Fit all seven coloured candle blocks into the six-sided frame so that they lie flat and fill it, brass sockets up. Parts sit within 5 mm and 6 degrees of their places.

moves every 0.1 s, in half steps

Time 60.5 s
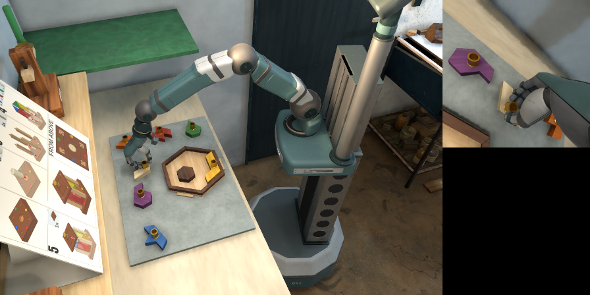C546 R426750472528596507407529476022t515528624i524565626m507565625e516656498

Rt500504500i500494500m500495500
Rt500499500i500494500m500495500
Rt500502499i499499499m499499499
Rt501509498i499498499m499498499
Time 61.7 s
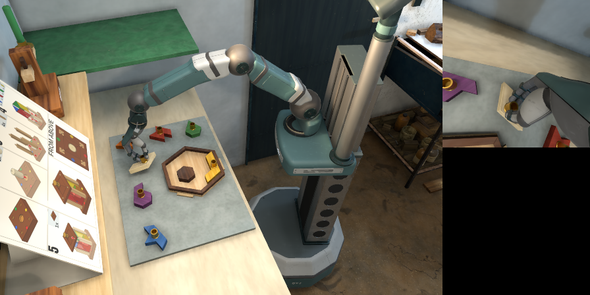C546 R425744475540589478413544523017t515531624i524562626m506563625e514657500

R493488526491590474500m500494498
R495490526493590474500
R497494524497592474500
R497498524501592474500
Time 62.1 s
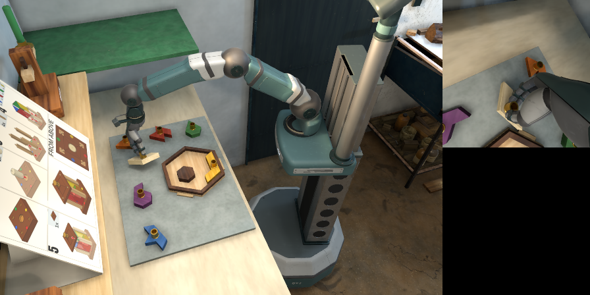C546 R424742479531581450453559566016t515531624i524562625m506563625e510662502

R495502522505590476500
R497500520509588476500
R499500518511586476500
R500500516515578480500
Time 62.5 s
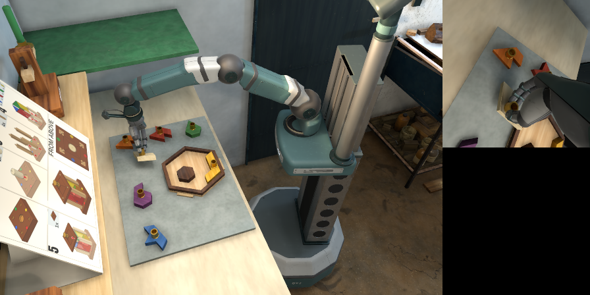C546 R423742483510581442511557581016t515531624i524562625m506563625e506668503

R498500512515566482500
R498506508510546488500
R500522504506526494500
R500524502502510498500
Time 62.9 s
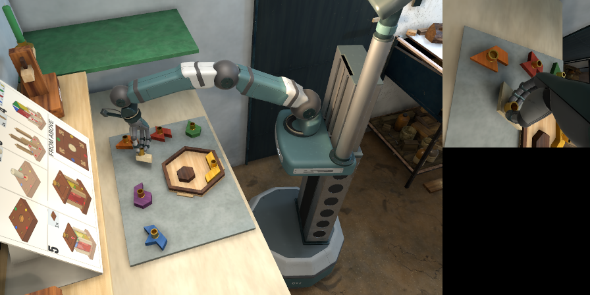C546 R422745484499584446538550577016t514531624i524562625m506563625e502673502

hold
R500502500500500498500
hold
R500500500500500500500
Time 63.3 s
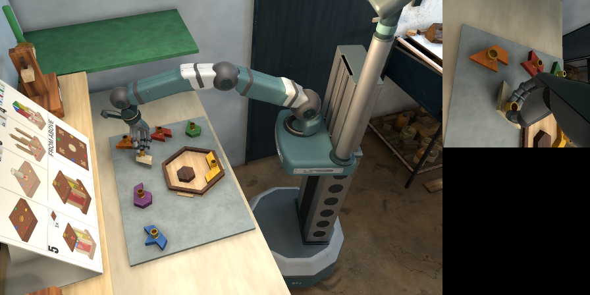C546 R422746484500584446539550577016t514531624i524561625m506563625e502674502

R500502500t501505499i500497500m500496499
R500504500t501500500i500500501m500499500
Rt500498500i500502500m500502500
Rt500496500i500504500m500504500
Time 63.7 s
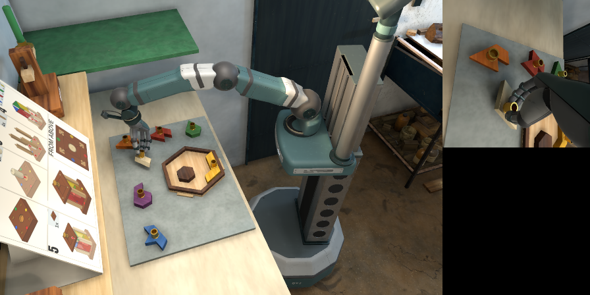C546 R422746484499584446539550577020t514529624i524563626m506565626e502674502

R500490500t500496500i500505499m500505500
R500474500500498502500t500497500i500505500
R500470500496486506500
R500480500492466514500t501499500i500502500
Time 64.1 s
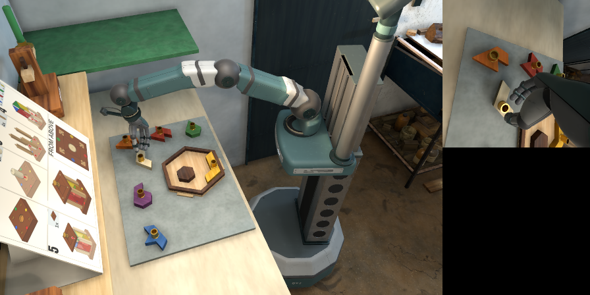C546 R422742484501583444532553579027t514526624i524568625m506569626e503672502

R498492500487446522500t501499500
R498496498487428530500i500501500
R498498498491418536500t500499500
R500500496495412540500
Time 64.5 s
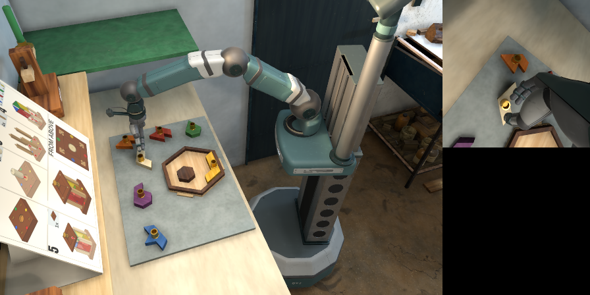C546 R422741483513580442478560577029t515525624i524569625m506569626e509662504

R500500494501410540500
R500500494509410540500
R500500492515410540500
R500500490521408543500
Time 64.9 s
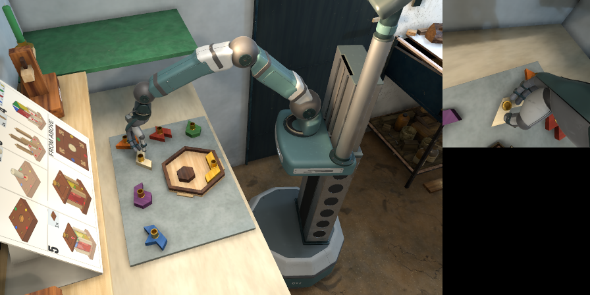C546 R422742482522589460421540546029t515525624i524569625m506569626e517653505

R502502488527408545500
R504502488533410547500
R506502490535420543500
R506502490531436537500
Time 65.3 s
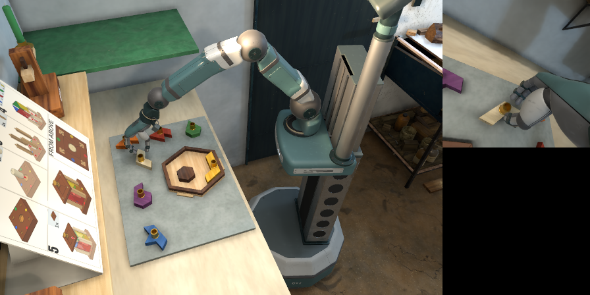C546 R423743482507599492400507495029t515525624i524569625m506569626e523647504

R504502494523458525500
R502500496512480512500
R500500498
hold
hold
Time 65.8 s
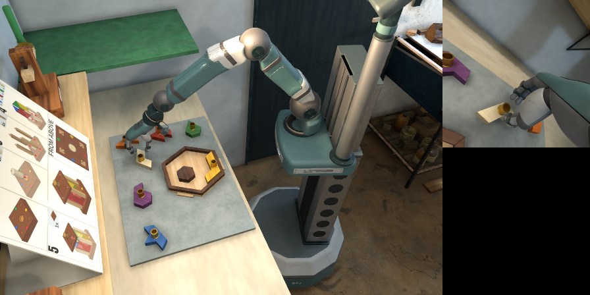C546 R423743481499600500402499482029t515525624i524569625m506569626e525646504

R494502496500500498500
R490508492
R492522494500500498500
R498532498
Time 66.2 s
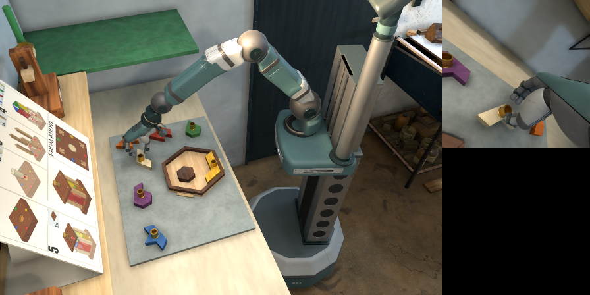C546 R421745480500600500402500482029t515525624i524569625m506569626e523647503

R500534500
R500530500
R500518500
hold
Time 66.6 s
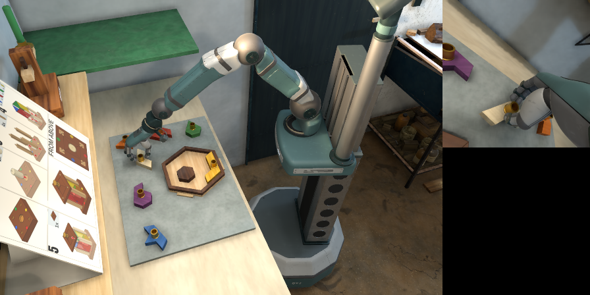C546 R421751480501600500402501482029t515525624i524569625m506569626e521650503

hold
hold
Rt500504500i500495500m500494499
hold
Ri500495500m500494500
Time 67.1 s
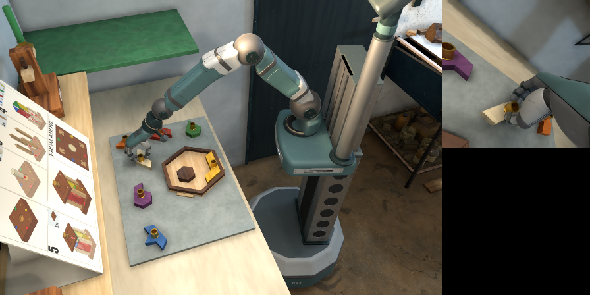C546 R421751480501600500402500482023t515527624i524566625m506565625e521650503

Rt500503500i500495500m500495500
Rt500503500i500495500m500495500
Rt500498501i500495500m500500499
Rt500498500i500494500m500501500
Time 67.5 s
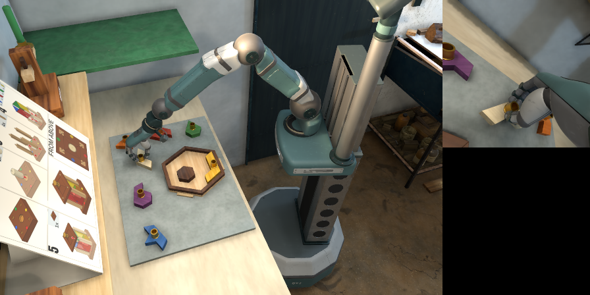C546 R421751480500600500402500482018t515528625i524560626m506561626e521650503

Rt500504499i499499499m500498499
Rt501510498i499498499m500495499
hold
R502490498t501507498
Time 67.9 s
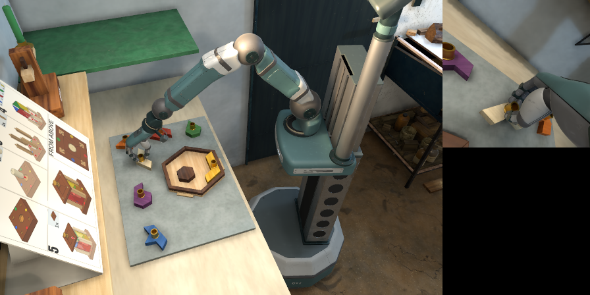C546 R421751480501600500402500482016t515529624i524560625m506561625e521650503

R506474494500498500500t501508498i499497499
R520460487500496500500t500509498i499496499m500495498
R537450475500494500500i499495498
R555456460500490500500t500510497m499494497
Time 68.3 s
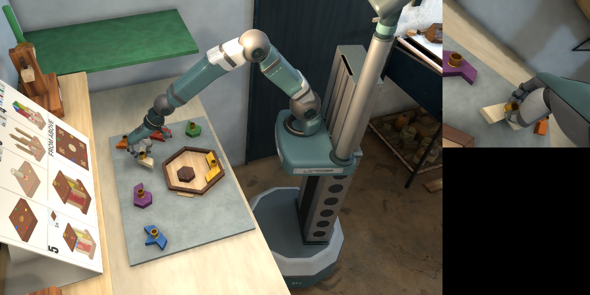C546 R425744477500600500402500479016t515530624i524560626m507561626e526645503

R572472446500488500500t500511497i499494498m499493497
R584484438500484500500t501513496
R592488433500482500500
R592488431500482498500
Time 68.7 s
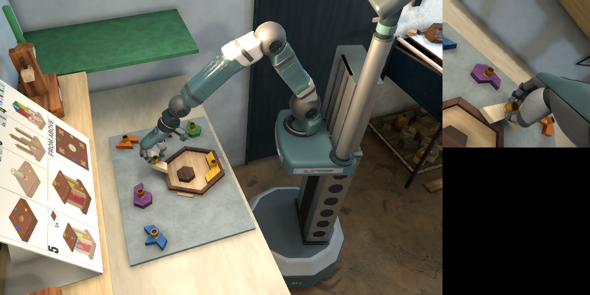C546 R441739466500600500405500469015t515530624i524560625m506560625e538638501

R588490432500482498500t500512497
R574492442500484498500
R557494456500488498500
R537498469500492500500
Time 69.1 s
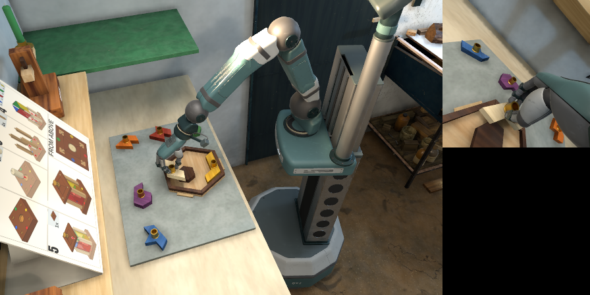C546 R457738455500600500409500458015t515530624i524560625m506560625e547634500

R518504485
R506508494
R500508498500500498500
hold
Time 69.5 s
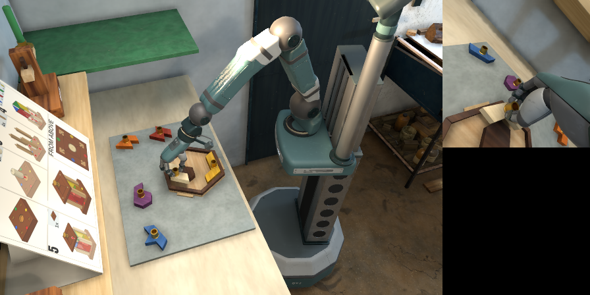C546 R459739453500600500410500457015t515530624i524560625m506560625e547634499

hold
R500500500
hold
hold
R500504498506490504500
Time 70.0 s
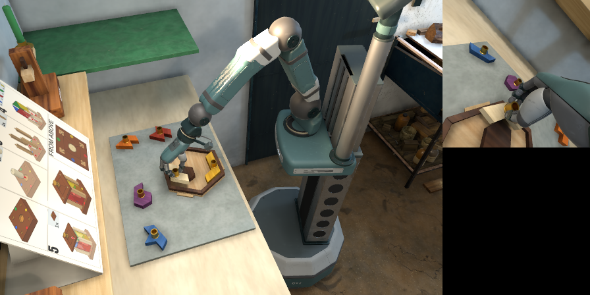C546 R459739453500600500410501456015t515530624i524560625m506560625e547635499

R500508496510482506500
R500514496508484506500
R500518498
R502518500
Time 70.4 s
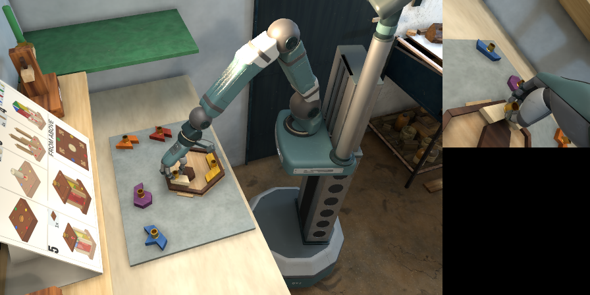C546 R459743452496600505414500448015t515530624i524560625m506560625e546635498

R502516500
R500512500
R502512502
R502514502
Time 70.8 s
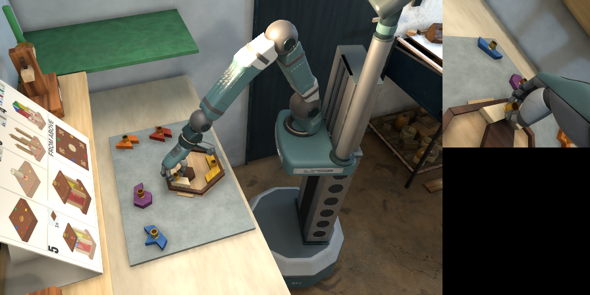C546 R459745452496600505414500449015t515530624i524560625m506560625e544636498

R500516502
R498516500
R498516500
R498510500500500500500t499512496
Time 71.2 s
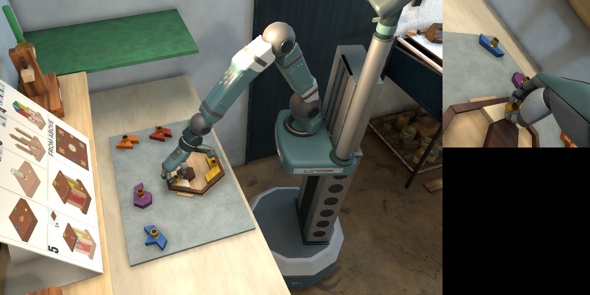C546 R459749452496600505414500449015t515530624i524559625m506560625e542637497

hold
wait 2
R500504500t500506499i500498499m500497499
R500506500t500501500i500501500m500500501
Rt500498500i500502500m500502500
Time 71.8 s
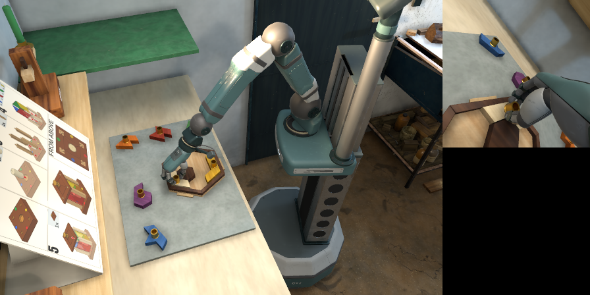C546 R459749452496600505414500449017t515529624i524560625m506561626e542637496

R500500500t500496500i500504500m500504500
R500480500t500494500i500509500m500509499
R498460500t500494500
R486460494500502496500t500499500m500505500
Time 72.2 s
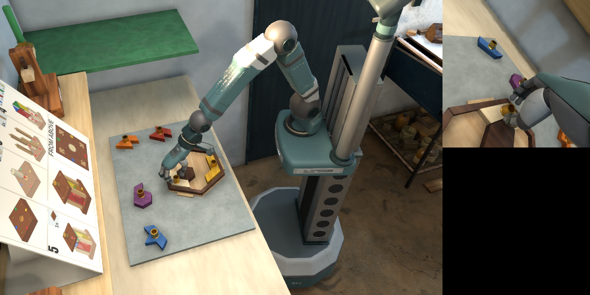C546 R458744452497600505414500449031t515523624i524568625m506569625e544636497

R470472485502502492500
R445488474504504484500
R425496464507506480500
R403502453507508474500
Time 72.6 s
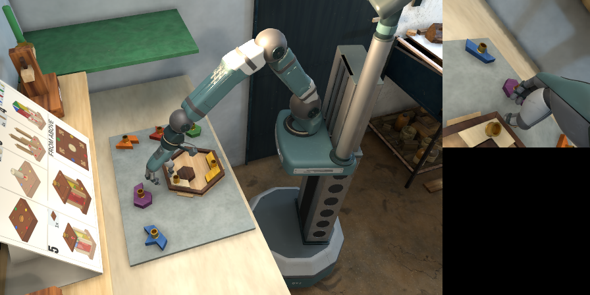C546 R447742446509599509413512452030t515524624i524569625m506570625e536641494

R393504449509510472500
R403504453507510476500
R423502464505508482500
R457498479502504490500
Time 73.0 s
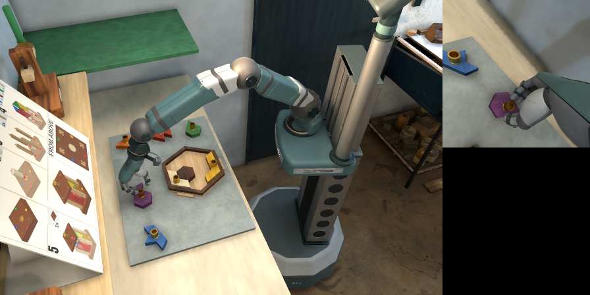C546 R429743438526596513414529459030t515524624i524570625m506570625e517659485

hold
R498496500
hold
hold
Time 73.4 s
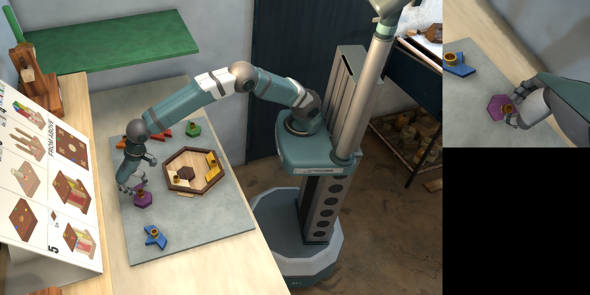C546 R429742437527596513414529459030t515524624i524570625m506570625e515662484

hold
R498514504
R496532506
R496540506500500500500
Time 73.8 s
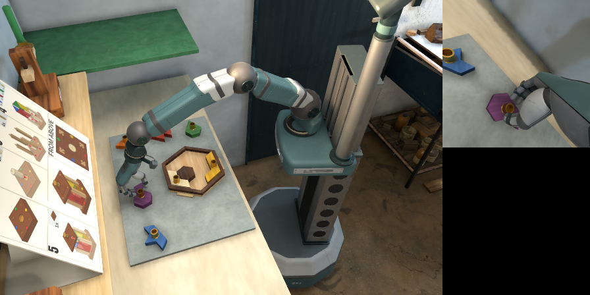C546 R428747438526596513414529459030t515524624i524570625m506570625e515663484

R498534502
R500520502
hold
hold
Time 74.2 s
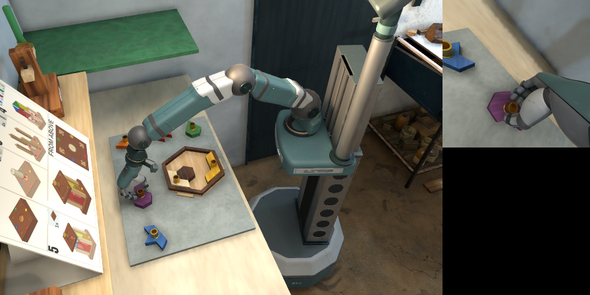C546 R428750438526596513414529459030t515524624i524570625m506570625e514665483

hold
Rt500505500i500495500m500495500
hold
Ri500495500m500495500
Rt500504500i500495500m500495500
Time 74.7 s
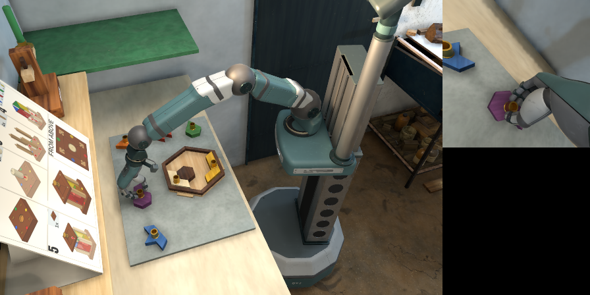C546 R428750438526596513414529459022t515528624i524565625m506565625e514665483

Rt500504500i500495500m500495500
Rt500499500i500499500m500495500
Rt500503499i500499499m500499499
Rt501509498i499497499m500498499
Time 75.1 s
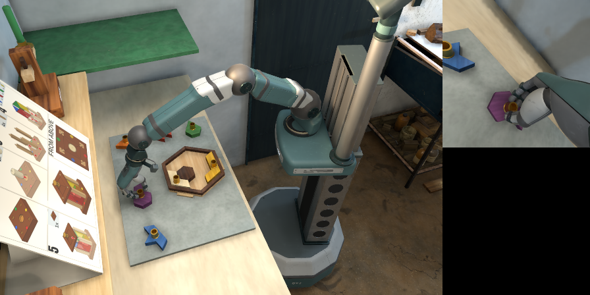C546 R428750438526596513414529459019t515528625i524563625m506561626e514665483

Rt501513497i499495499m500497498
Rt501509498i499496499m500497499
R500492498498504500500t501509498i499495499m500495498
R502480498496510498500
